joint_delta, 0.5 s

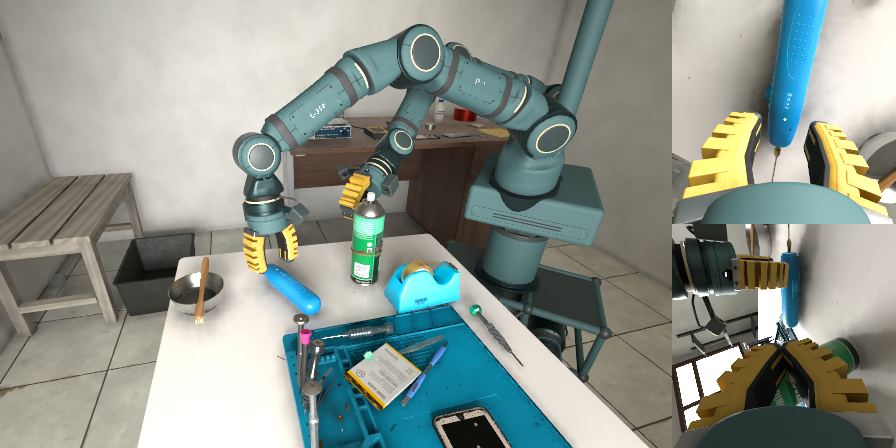R joints -45 83 28 71 2 -8 42, 353 540 117, 10 89 -45, -5 -45 -89, 0. L joints 32 51 -35 61 6 60 107, 436 686 50, -16 5 -99, 32 95 0, 40. Torso joints 13. Camera 75 1119 415, 42 -78 -46, -87 -48 3

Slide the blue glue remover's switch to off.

L511531504493505478502499
